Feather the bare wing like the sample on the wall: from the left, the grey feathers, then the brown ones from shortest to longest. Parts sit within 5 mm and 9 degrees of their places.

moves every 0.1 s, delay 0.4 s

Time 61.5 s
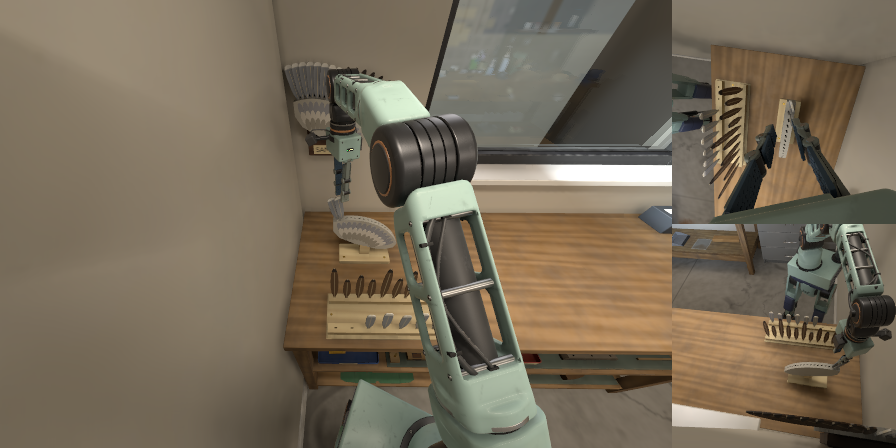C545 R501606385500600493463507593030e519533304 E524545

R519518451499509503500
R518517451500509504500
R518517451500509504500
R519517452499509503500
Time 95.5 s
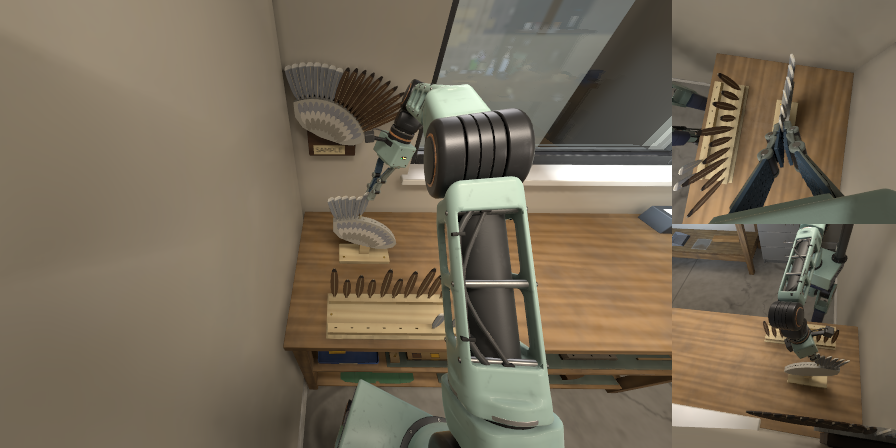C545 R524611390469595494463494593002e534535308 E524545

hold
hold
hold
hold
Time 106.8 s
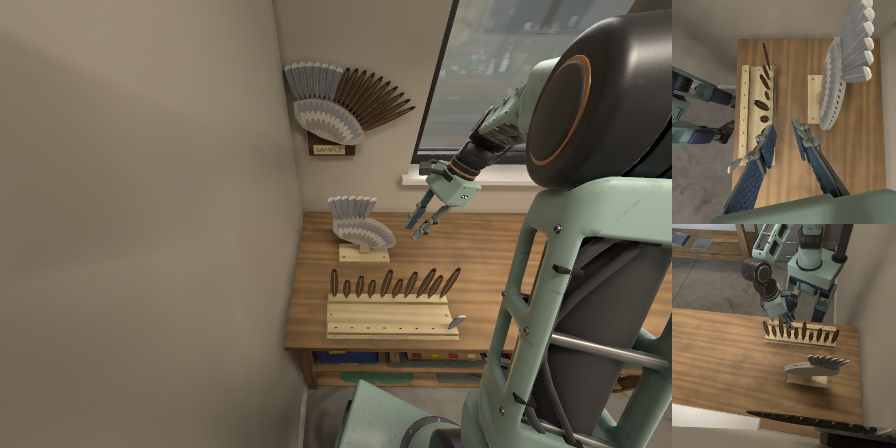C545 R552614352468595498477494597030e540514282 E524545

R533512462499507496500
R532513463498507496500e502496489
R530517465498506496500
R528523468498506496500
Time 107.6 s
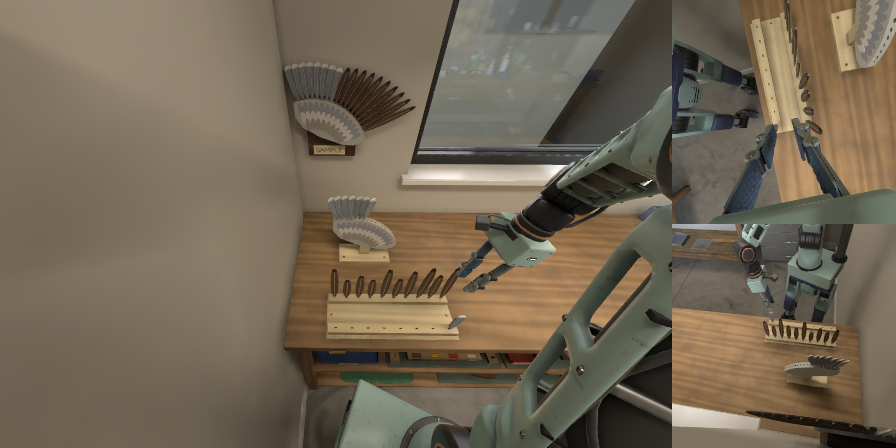C545 R579626320479598500498499600030e544508267 E524545

R501539499
R500534500e508514525
R500525501
R500518500
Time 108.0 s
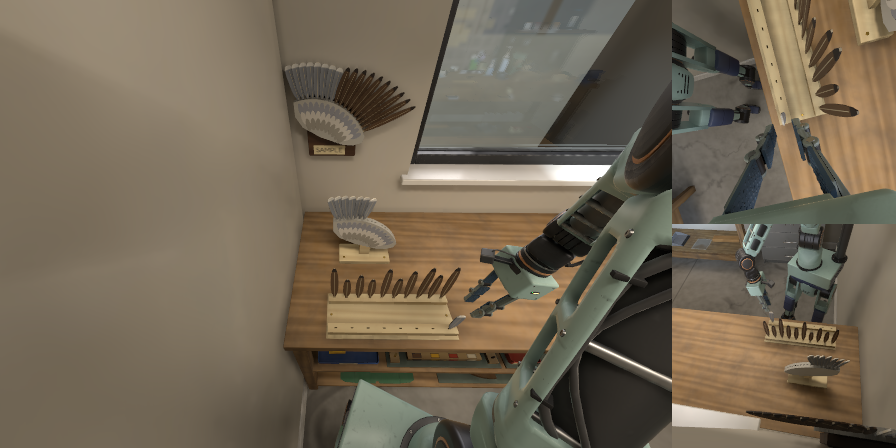C545 R585643312481598500503500600030e549511274 E524545

R500509499
R500503500
hold
hold
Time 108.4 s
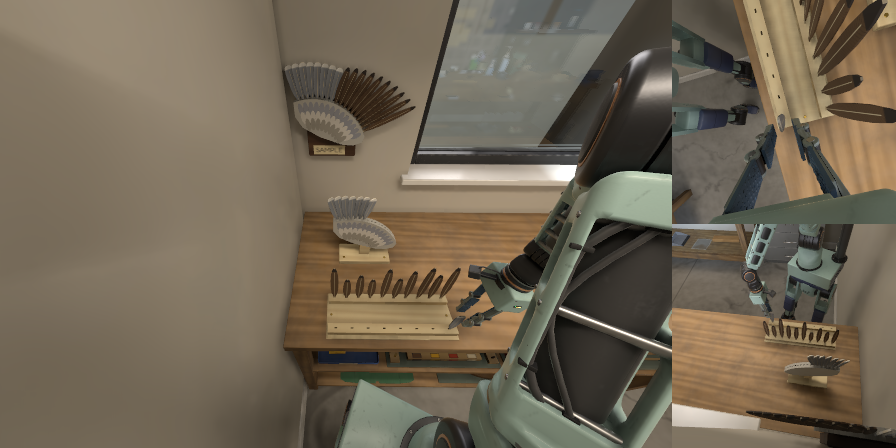C545 R586657312482598500503501600030e553517284 E524545

R500499500500500500470
hold
hold
hold
hold
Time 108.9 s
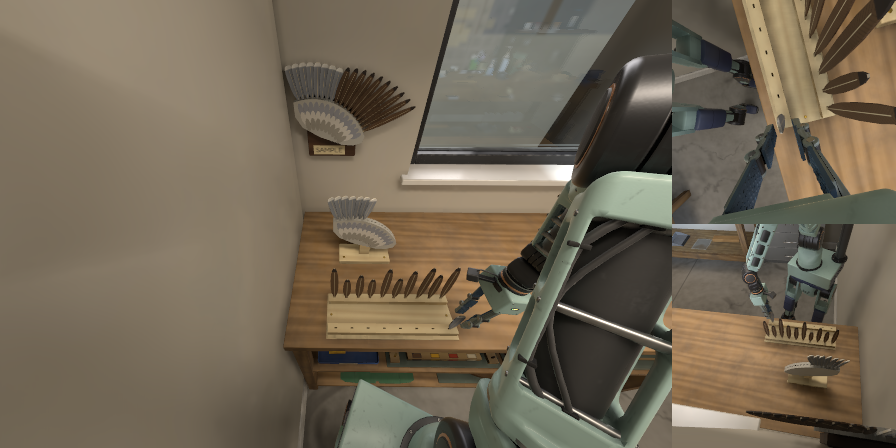C545 R586659312482598500503500600030e555518286 E524545

hold
R500499500
R500491500
R500481500
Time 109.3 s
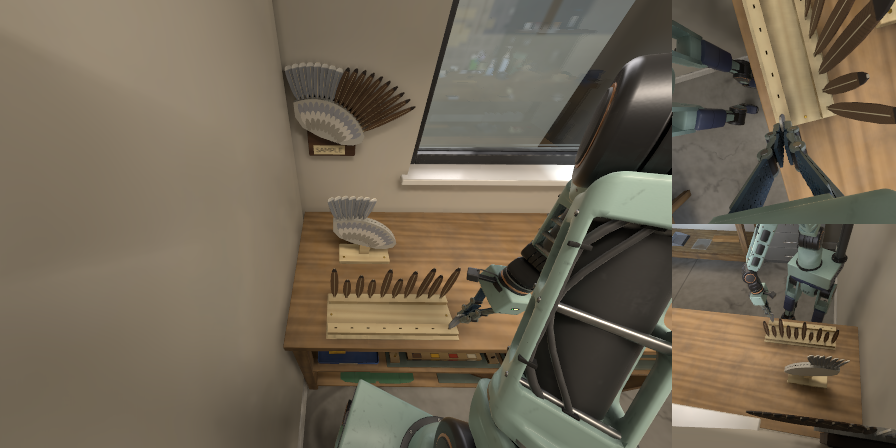C545 R586658312482598500503500600003e554518286 E524545

R499469501
R500460503
R500453505
R500449506
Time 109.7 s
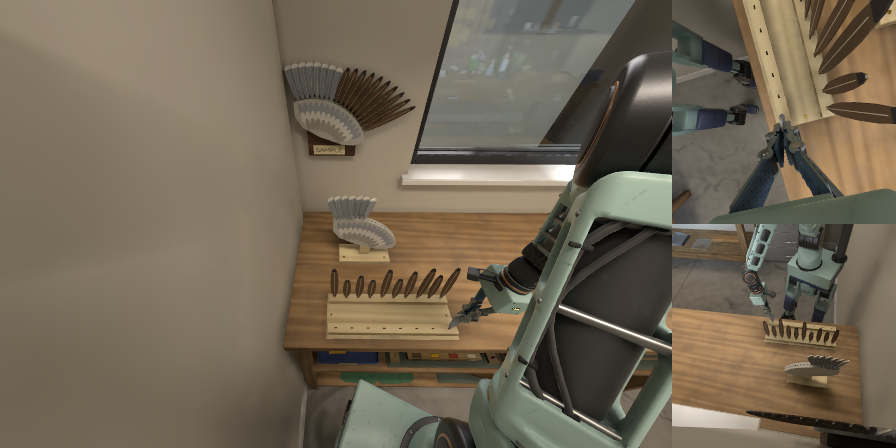C545 R586657312482598500503500600002e554517284 E524545

R500448506
R500447507
R498449509
R496451513499499501500
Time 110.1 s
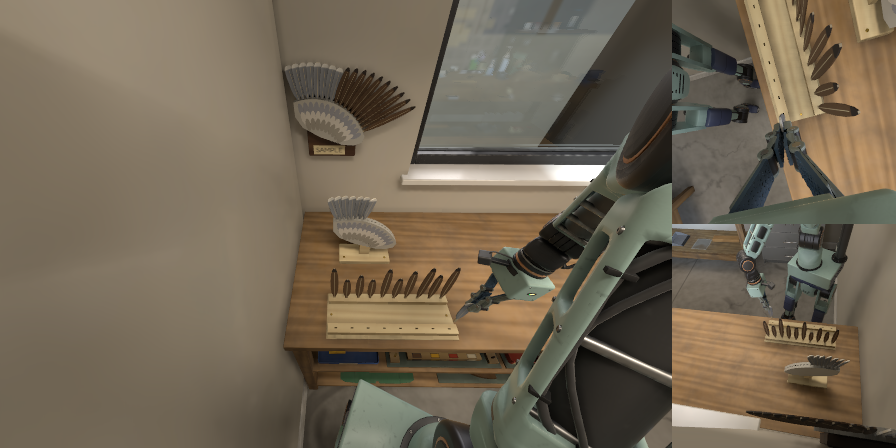C545 R586640314482598501503500600002e548511273 E524545

R491454520500497503500
R486461526500496504500
R479475534501494505500e496504518
R473489541501493506500
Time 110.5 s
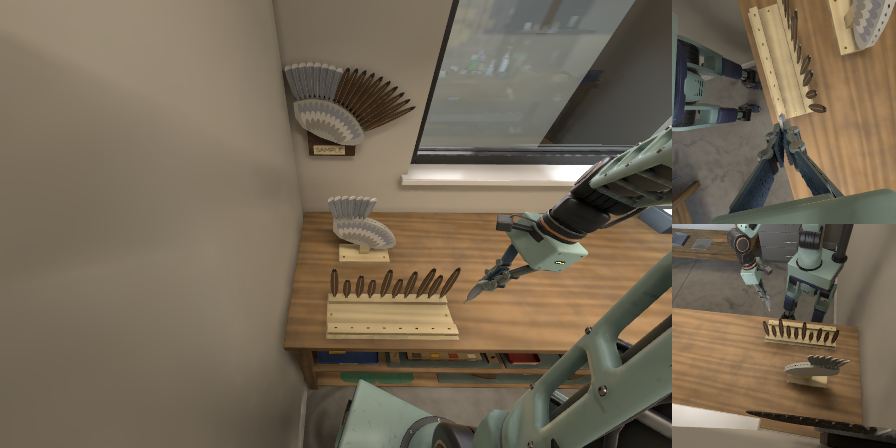C545 R585618317482598501503500600002e545506260 E524545

R470501544501492506500
R469505544502492507500
R469506543503492507500
R470506543503492507500
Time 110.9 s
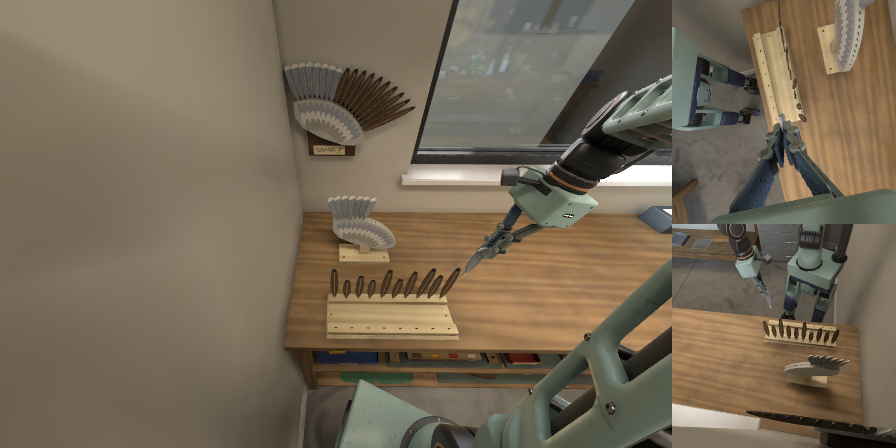C545 R580601328478598500497499600002e543506262 E524545

R470507544502492507500
R470507543502492506500
R470506543502492506500
R470506542503493507500e500525534
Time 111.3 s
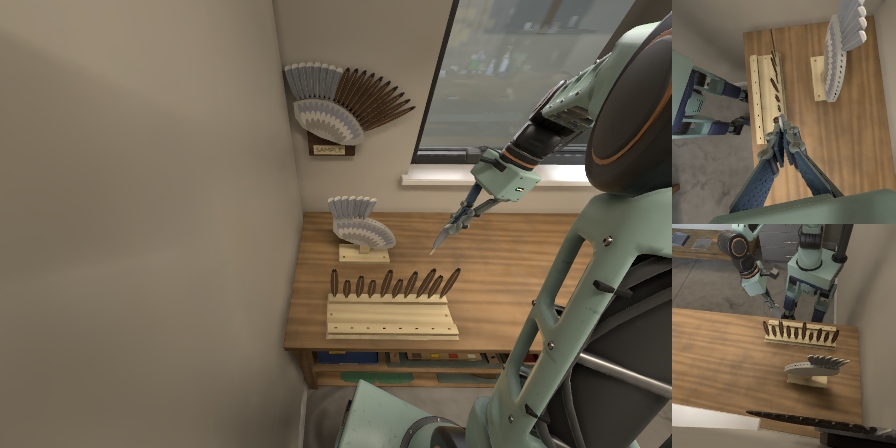C545 R567602346469595498485497599002e543511276 E524545

R471507542502493507500
R472507540502494505500
R473507537502496504500
R475508533502498503500
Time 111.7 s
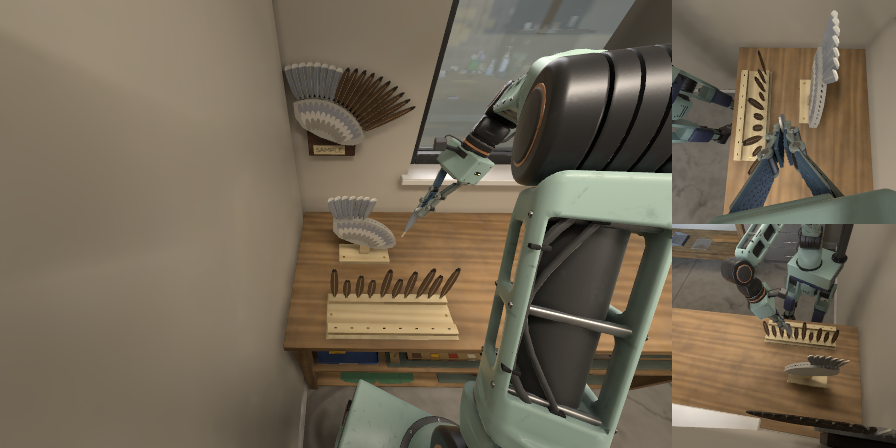C545 R554604365461592496473493596002e544520291 E524545

R482510523
R490510511
R496506503
hold
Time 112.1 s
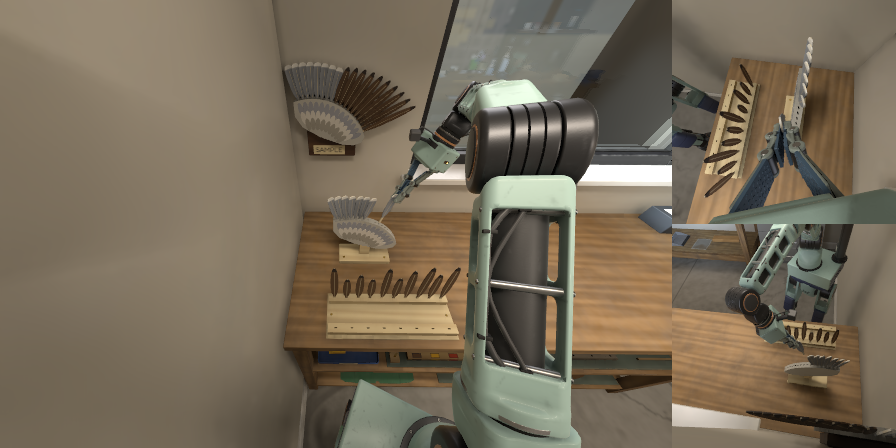C545 R543606381455589493465489593002e544533305 E524545

hold
hold
R499501500
R498502500
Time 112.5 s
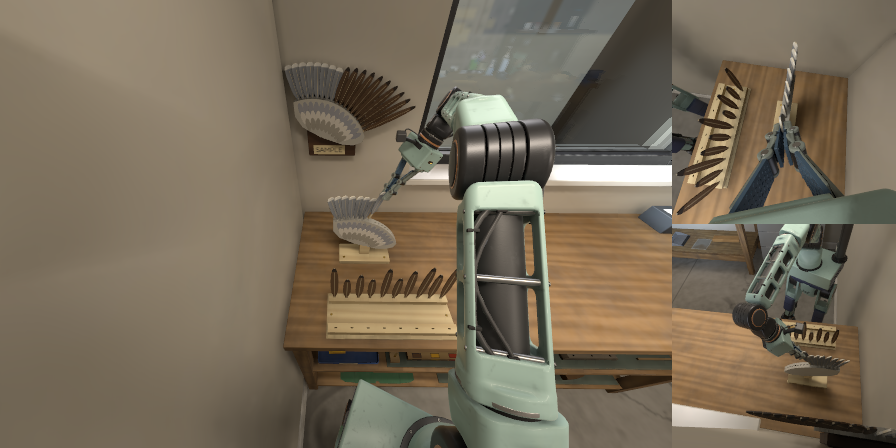C545 R536610389453588494464488593002e544538310 E524545

R498503500
R499504500
R499506500
R498506500
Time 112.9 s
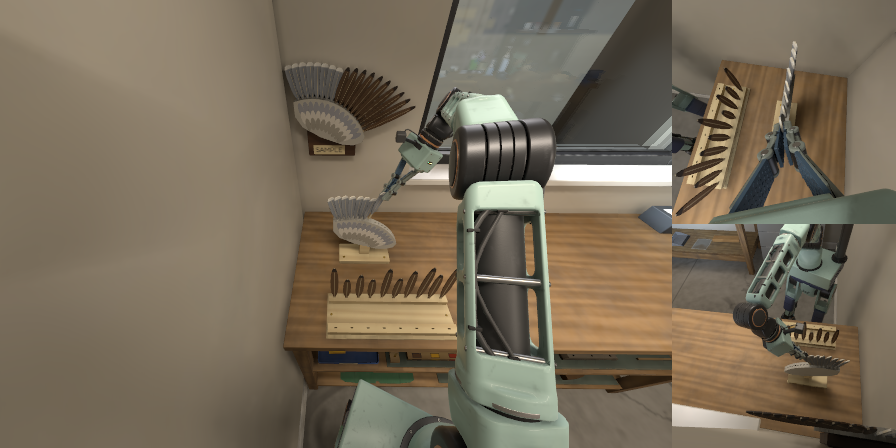C545 R536611389453588494465487593002e544538310 E524545

hold
R499501500
hold
hold
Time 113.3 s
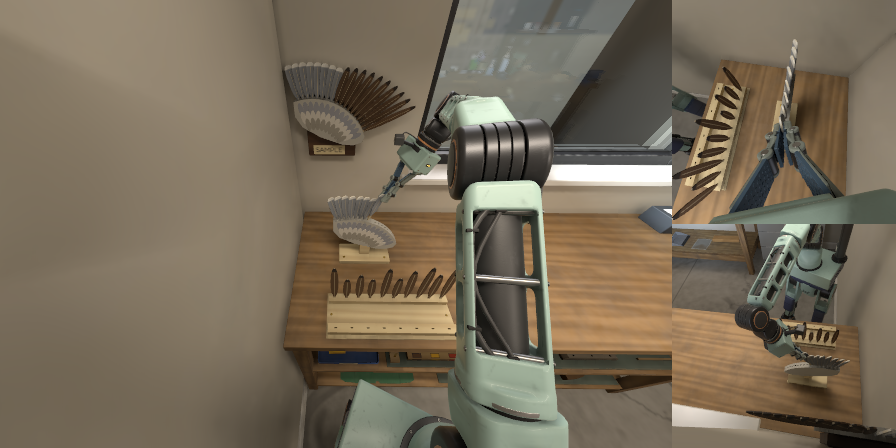C545 R536613389453588494465487593002e544538310 E524545

R498508500
R495515500
R495514500
R497508500500499499524
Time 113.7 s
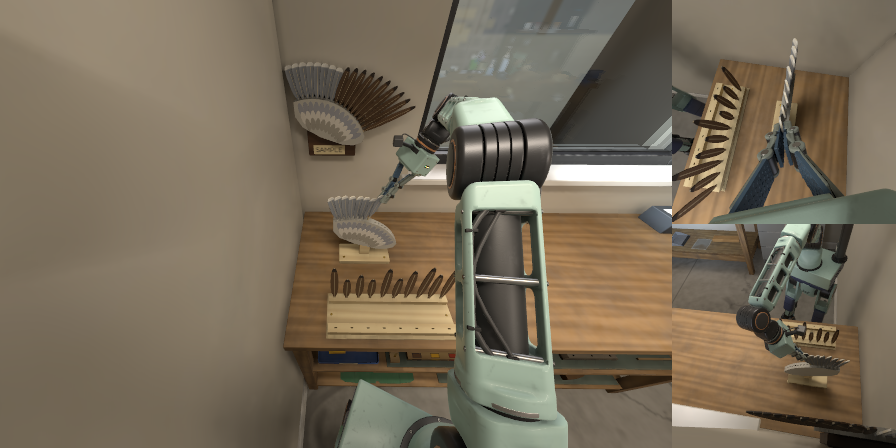C545 R535614389453588494465487593002e543538310 E524545

R499503500
R500502501500500500500
hold
hold
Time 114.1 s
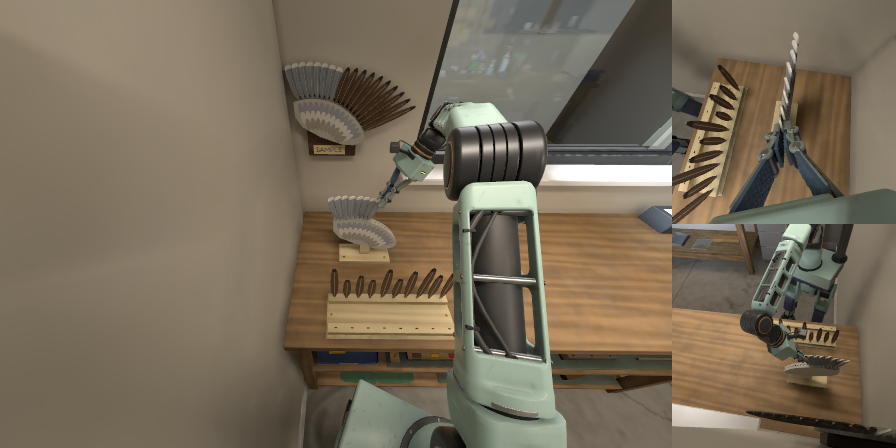C545 R534618389453588494464487593002e543539311 E524545

hold
hold
hold
R504492500
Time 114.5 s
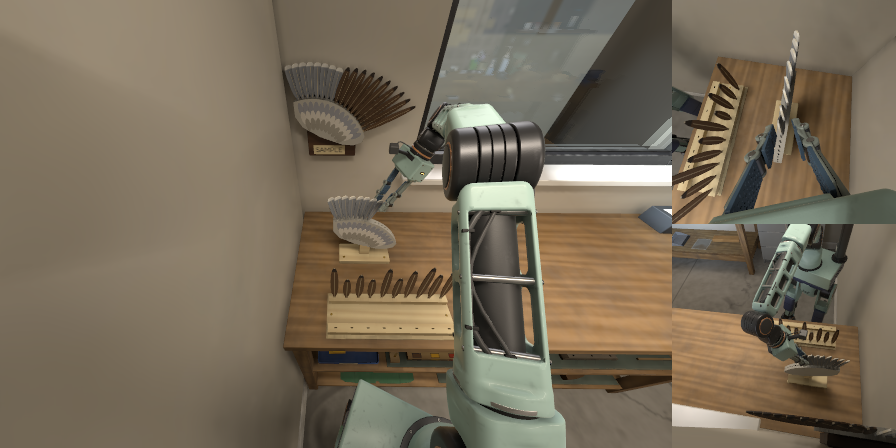C545 R534619390454588494464487592030e543539311 E524545

R508484499
R511478492e501491494
R512477485
R507484481
R503494482
R500499489
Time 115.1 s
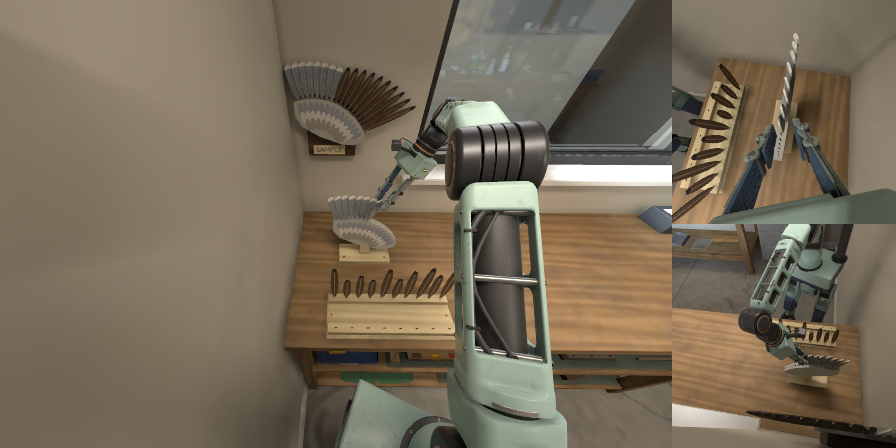C545 R535615389454588494464487592030e544538310 E524545

R500500496
hold
hold
hold
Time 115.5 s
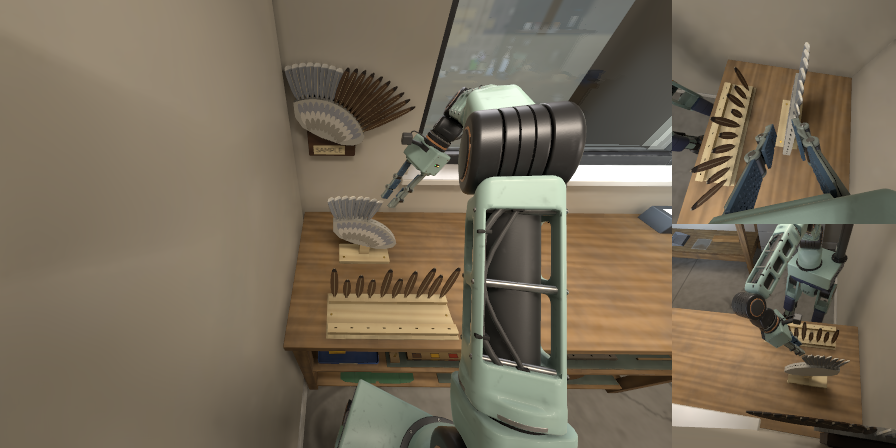C545 R538609382453588495464487592030e543531304 E524545

B501497500
B502493500
B504489500
B506485501
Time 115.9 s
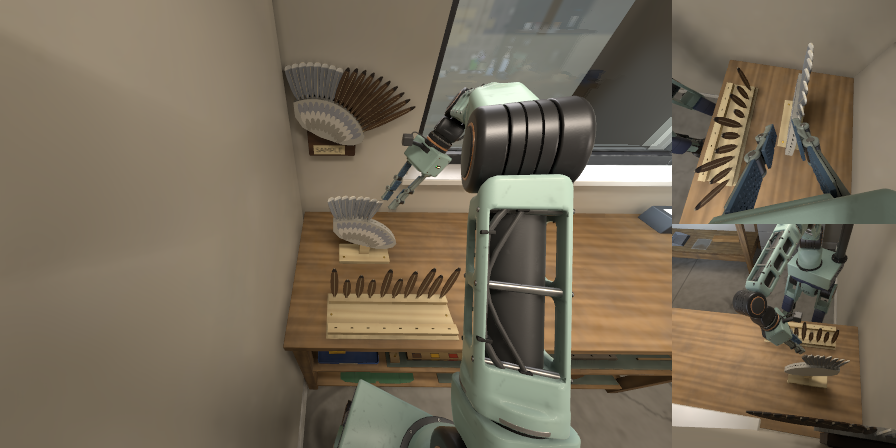C545 R538609381454588494464487592030e543531304 E524545

B507481501
B509476501
B510473500
B511470501
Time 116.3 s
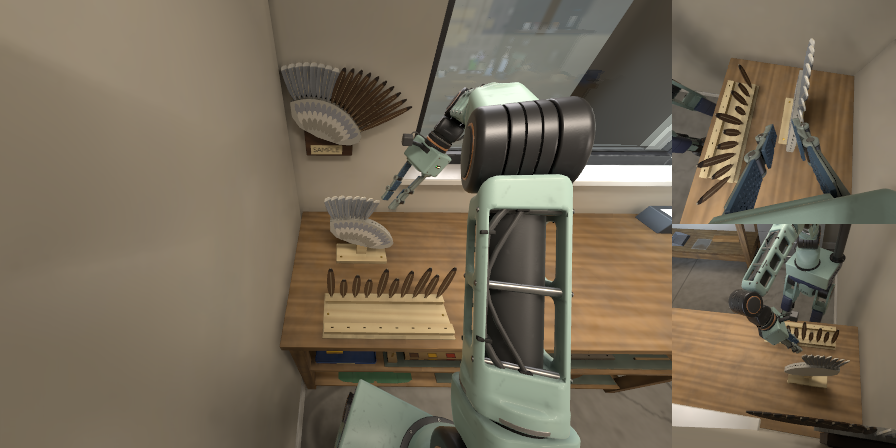C545 R538609381454588494464487592030e542531304 E524545

R500500500 B512468501
B514466501
B514464501
B514463501
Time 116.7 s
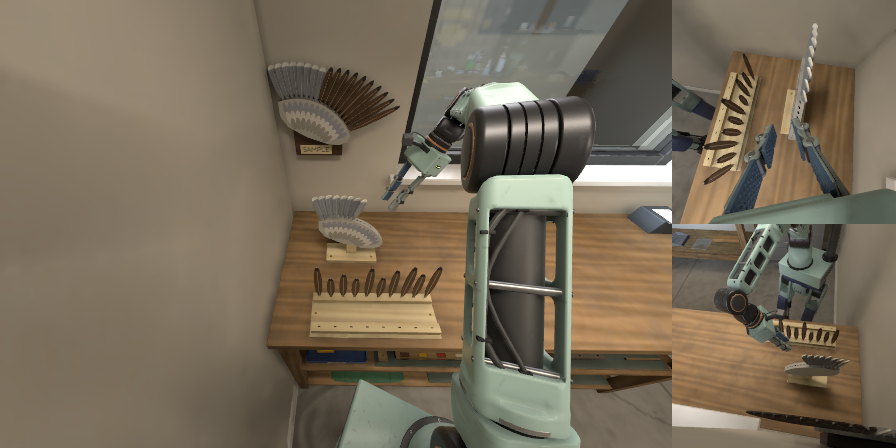C545 R538609381454588494464487592030e543531304 E524545

B514462501
B514463501
B514464501
B514465501
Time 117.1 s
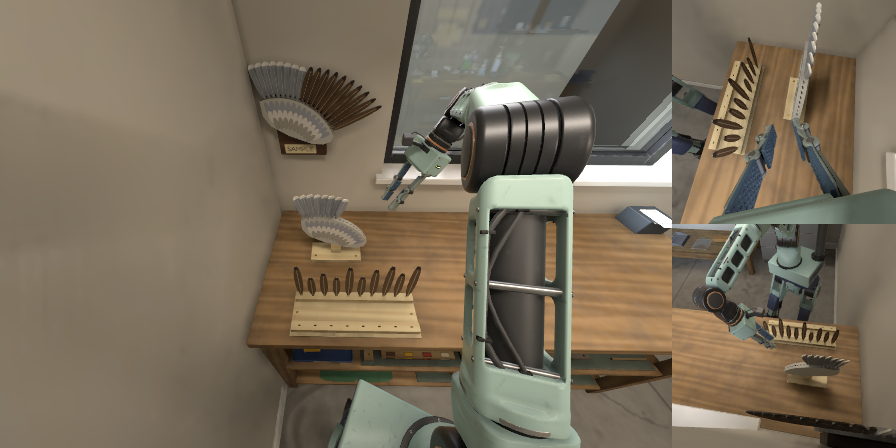C545 R538609381454588494464487592030e541530304 E524545

B513466501
B511469501
B510472501
B509475501
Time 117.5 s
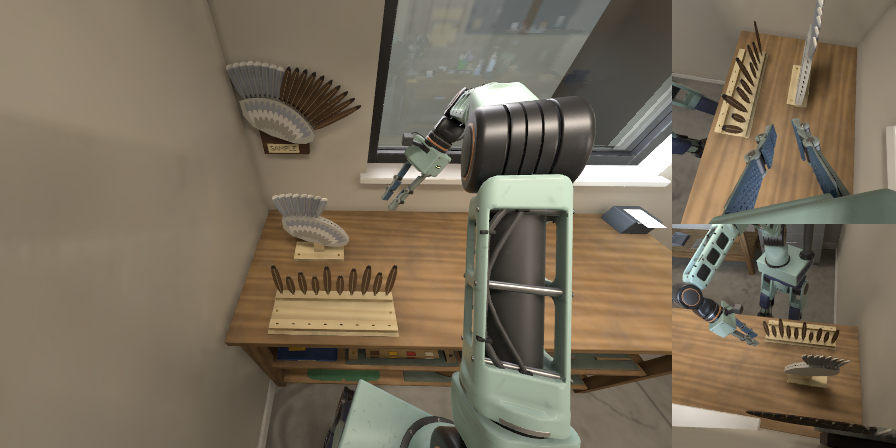C545 R538609381454588494464487592030e541531304 E524545

B508478500
B507482500
B506487500
B504491501
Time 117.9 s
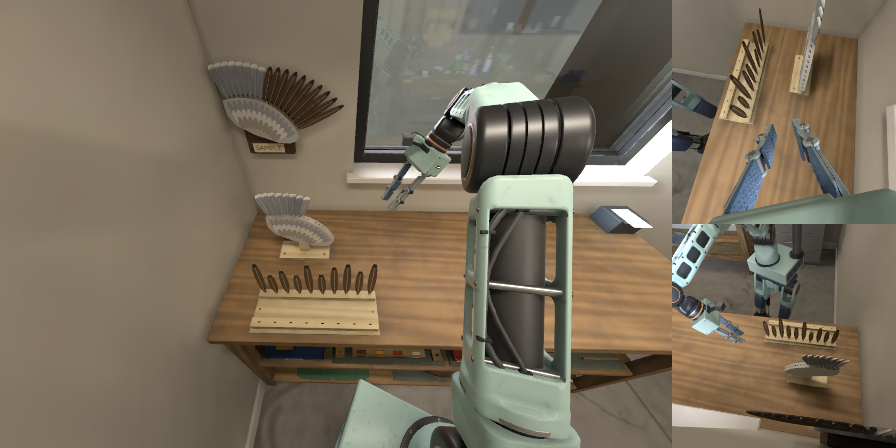C545 R538609381454588494464487592030e541531304 E524545

hold
hold
hold
hold
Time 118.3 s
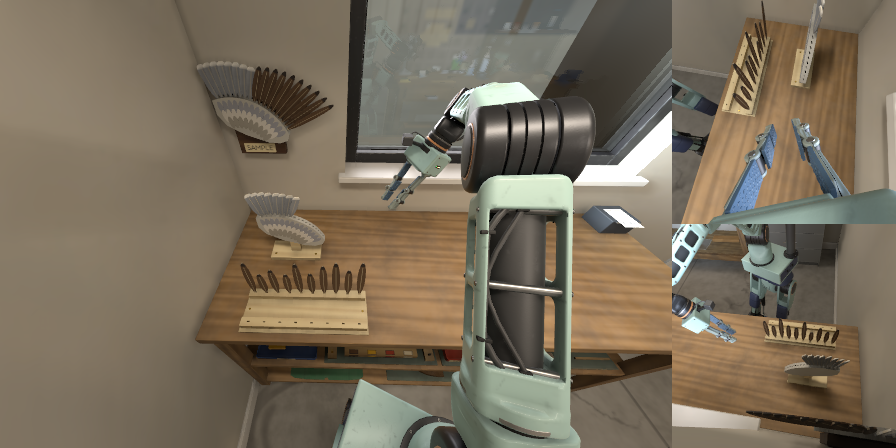C545 R538609381454588494464487592030e542531304 E524545

hold
R492501496500501499500
R482503492500503497500
R469504486500505494500
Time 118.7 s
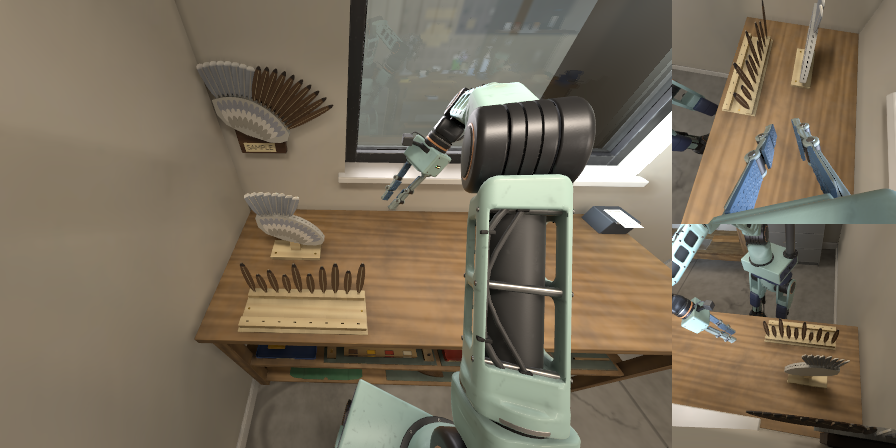C545 R538609381454588494464487592030e543531304 E524545

R460505482499506493500
R454507479499507492500
R453507478499507492500
R453506478499507492500
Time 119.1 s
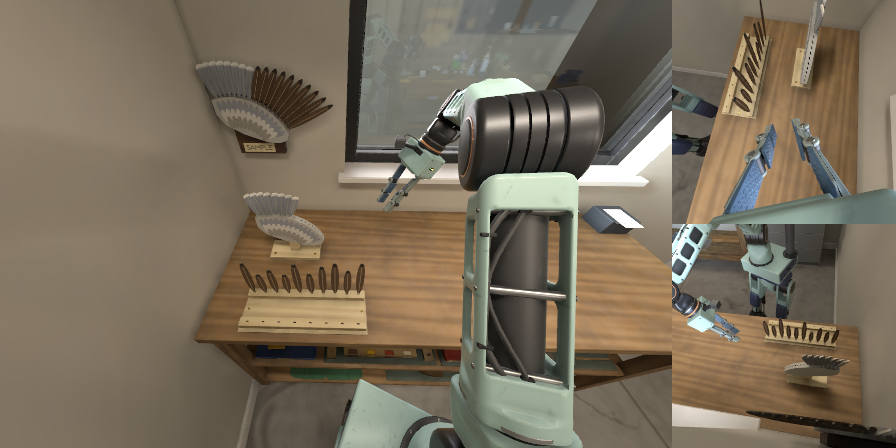C545 R533610379456590495467489594030e540528301 E524545

R454507479499507492500
R453507479499507492500e475492479
R453507478499507492500e475495481
R453507478499507492500e477497483
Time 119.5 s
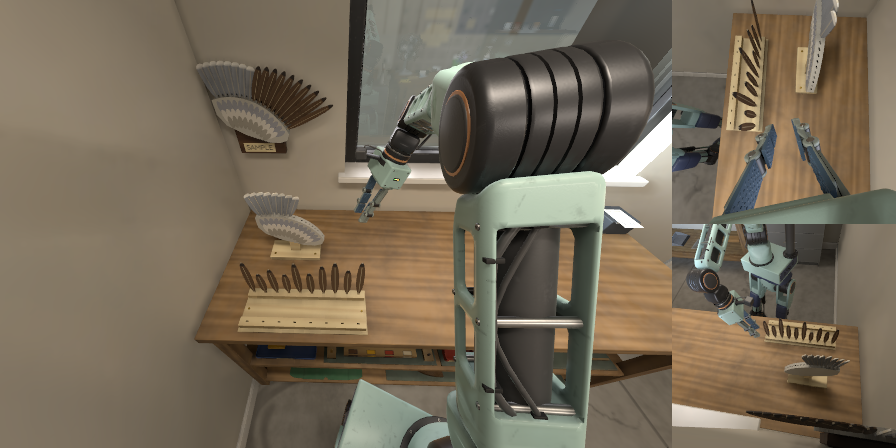C545 R513613370467594498475493597030e529519290 E524545

R453507479499507492500e477499486
R453507479499507493500e476502488
R453508478499507493500
R453509478499507493500
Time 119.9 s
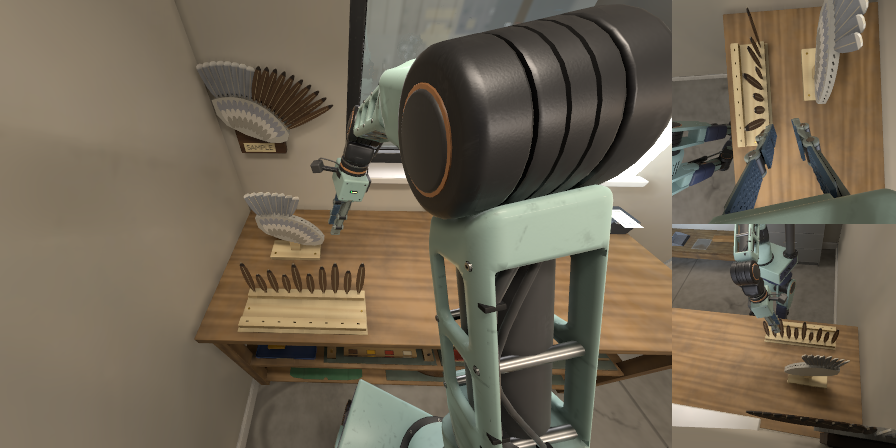C545 R493616361479598500486497599030e518515281 E524545

R456512480499507493500
R464521483499506494500
R473530487499504495500
R484538493500502498500
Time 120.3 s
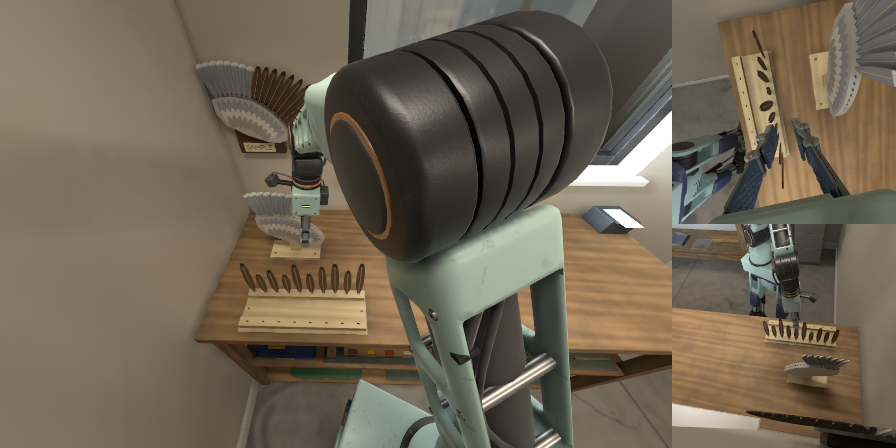C545 R472619351490600500496500600030e508516275 E524545

R494540498
R500533500
R501524500e492508505
R500512500
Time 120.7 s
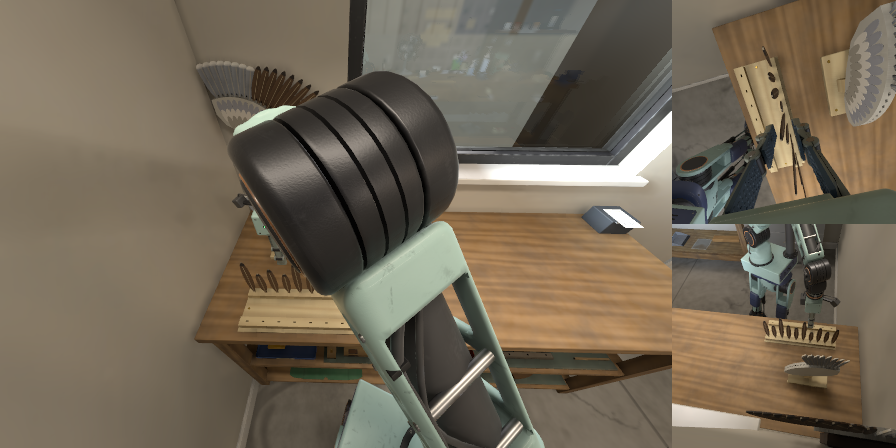C545 R458630345500600499504501600030e496521275 E524545

hold
R501500500
hold
R501501500
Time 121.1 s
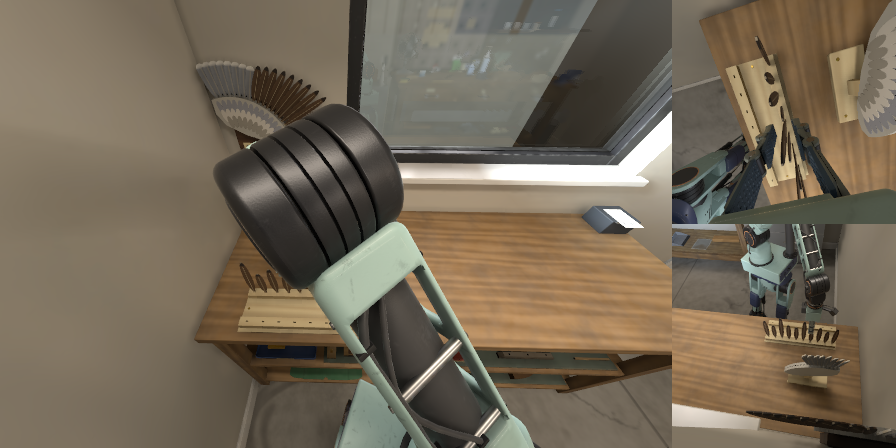C545 R457643344499600499504501600030e491526278 E524545

R501507498499500499500
R502514496
R502521497
R501524499500501500500
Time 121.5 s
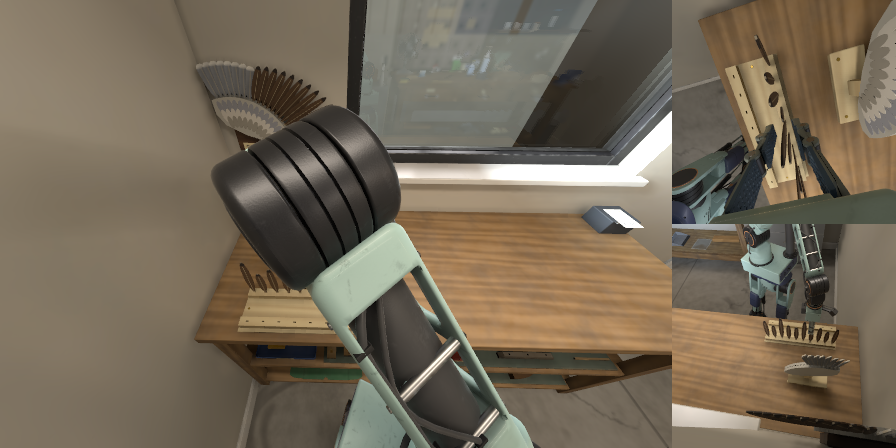C545 R457643345499600499504501600030e491526278 E524545

R500522500
R500517500
R500509500
R500503500
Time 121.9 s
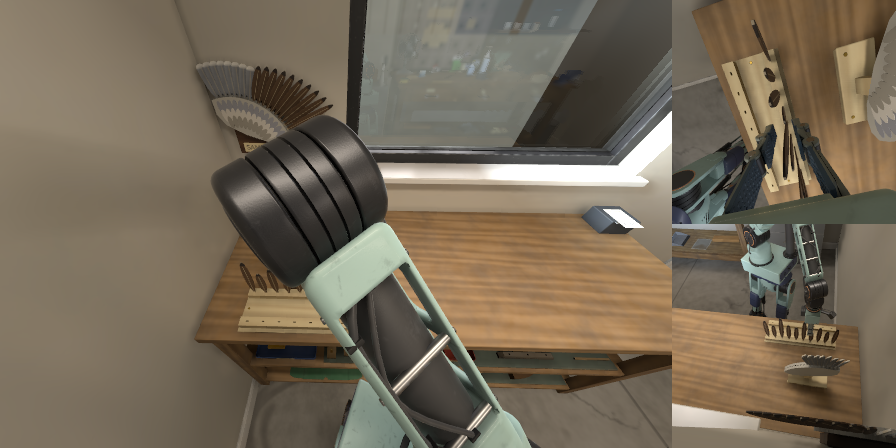C545 R458650343500600498504502600030e490528280 E524545

R500500500
R500500500500500500470
hold
hold
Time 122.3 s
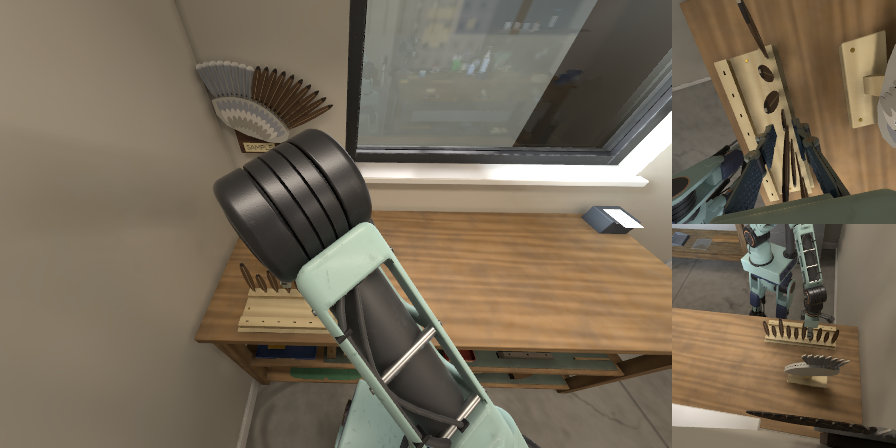C545 R458657343500600498505502600030e488531283 E524545

hold
hold
hold
R500498500
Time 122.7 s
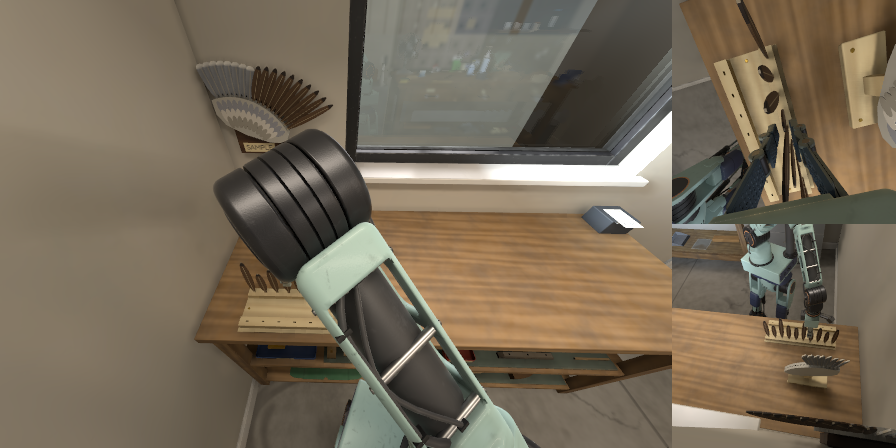C545 R458657343500600498505502600015e488532283 E524545

R500491500
R500483501
R501474508
R501468517e505495498
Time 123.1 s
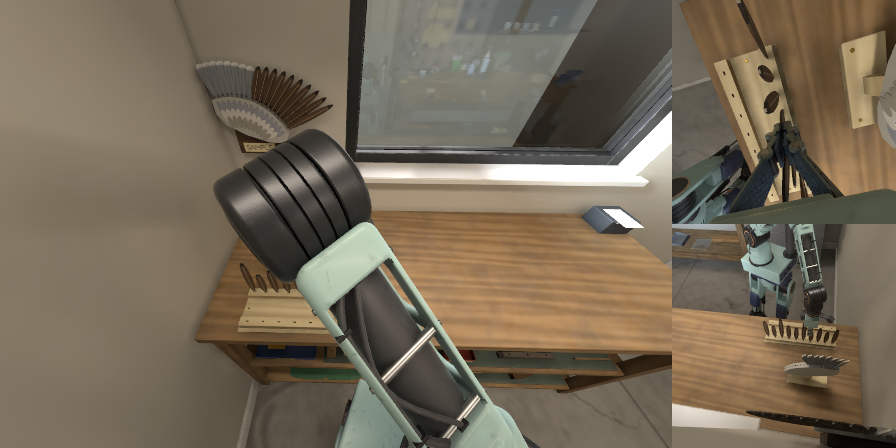C545 R458657343500600498505502600002e488532283 E524545

R502464528500499500500
R504465533500498501500
R510467535501495505500
R515469534502492508500
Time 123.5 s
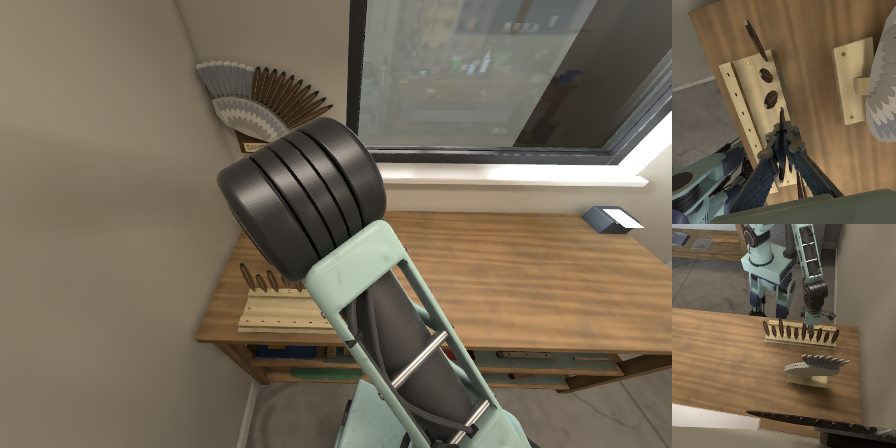C545 R458648346500600499505501600002e490529281 E524545

R519468533503490510500
R521470531503488511500
R522471530503487512500
R522471530503488512500e527498513
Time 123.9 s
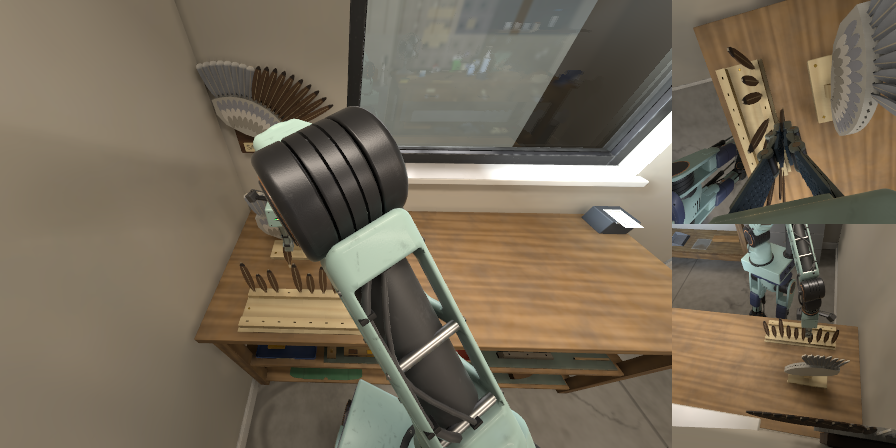C545 R462633360495600499499500600002e494528285 E524545

R521471530503488512500e524502515
R518473531503488511500
R511478534503490510500
R502485534502493508500
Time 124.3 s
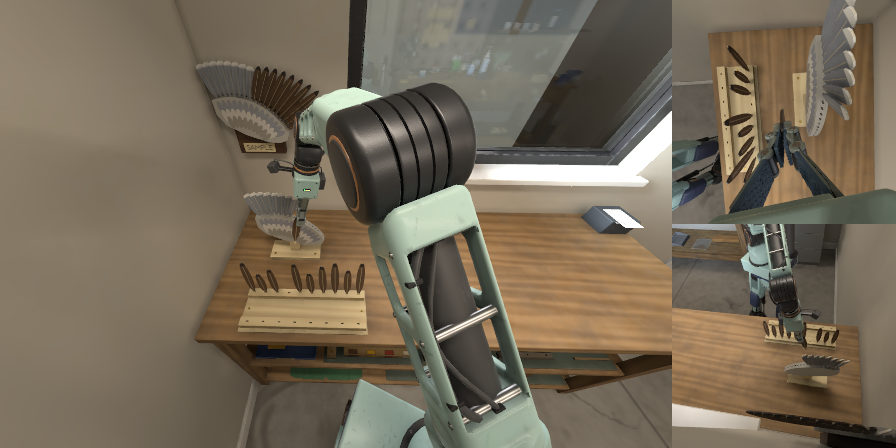C545 R471620373479598501482495598002e507525291 E524545

R493496526501496504500
R490505515501499501500
R492505507
hold
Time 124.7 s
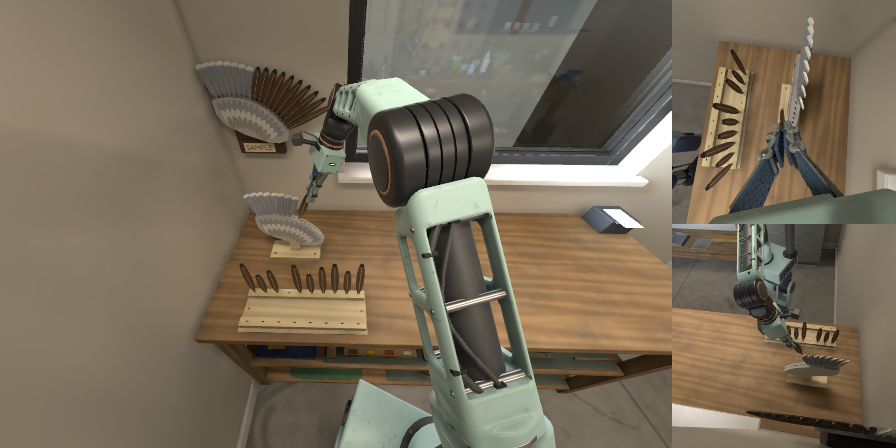C545 R477608387463593501468486594002e516529299 E524545

hold
hold
R499503500
R499505501
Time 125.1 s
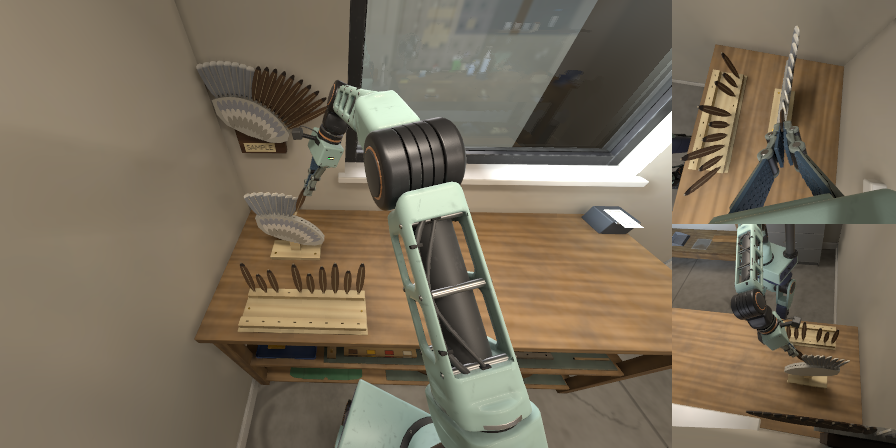C545 R474609394461592501466485593002e517537307 E524545

R498507501499500500500
R497507501
R497506500
R498504500
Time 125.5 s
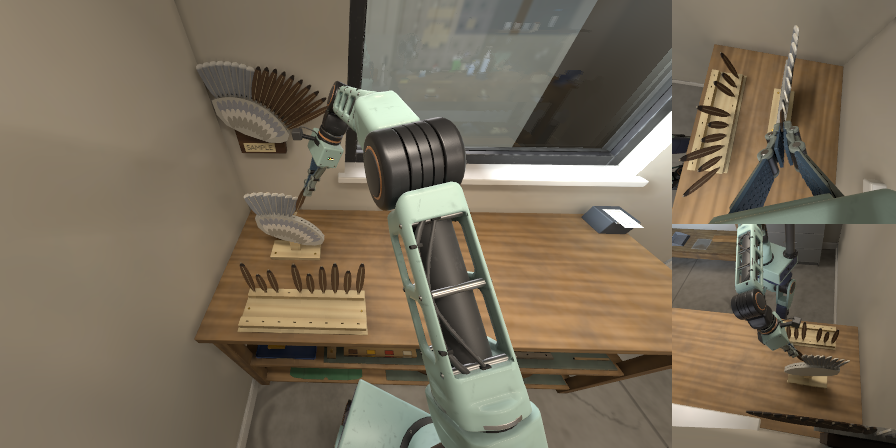C545 R474610394461592501466484593002e517537307 E524545

R498504500
R498505500
R498505500
hold
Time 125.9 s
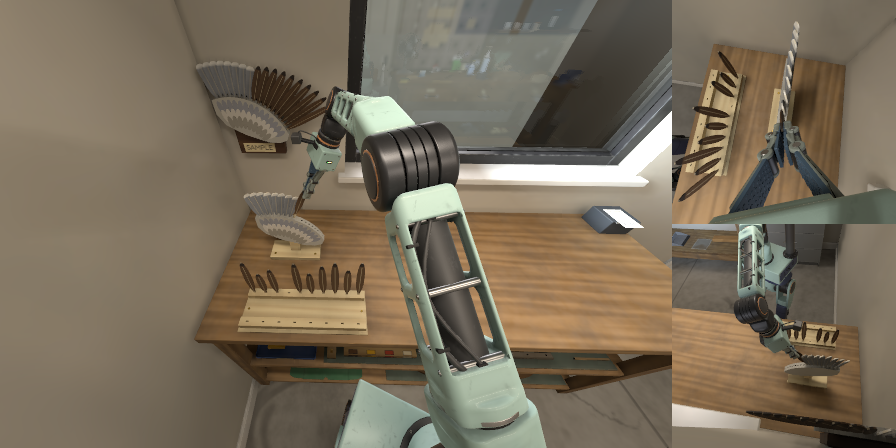C545 R473613394461592500466485593002e516538308 E524545

hold
R499501500
R501497500
R501496500
hold
R500501501
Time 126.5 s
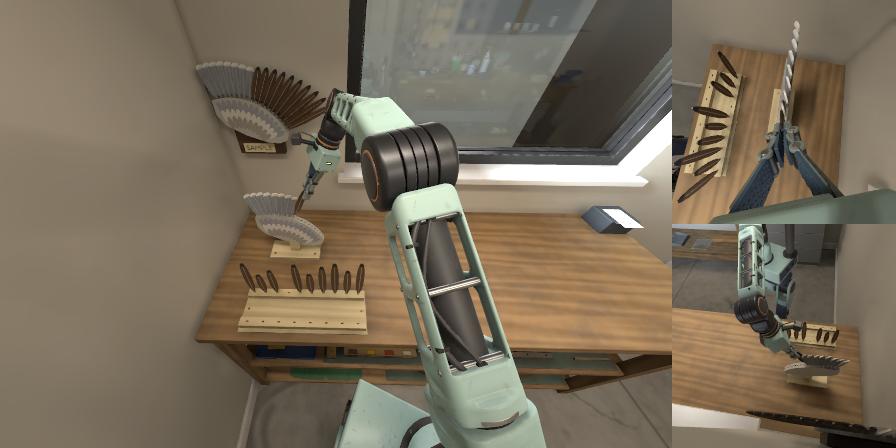C545 R473613394461592501466485593002e516538308 E524545

R499504501
R498506500
R497506500
hold
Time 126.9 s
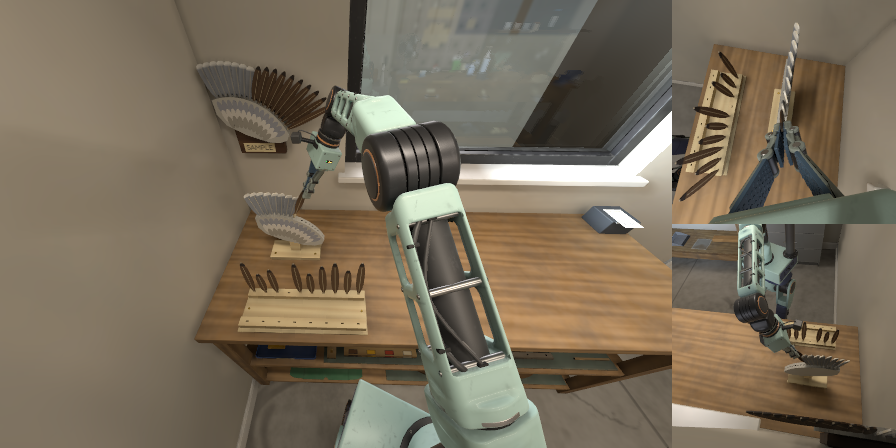C545 R473612394461592501466485593002e516538308 E524545

hold
hold
R497508500
R494515500
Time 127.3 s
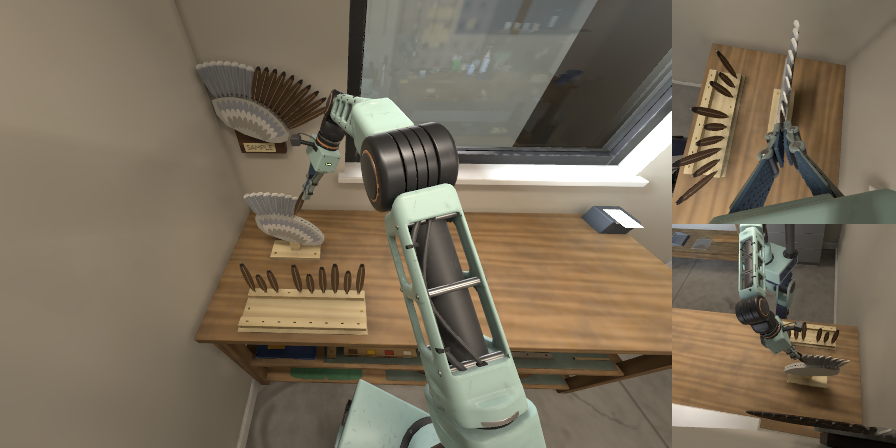C545 R472614394461592501466485593002e516539308 E524545

R494514500
R497507500501500500524
R499502499
R499502500500500500500
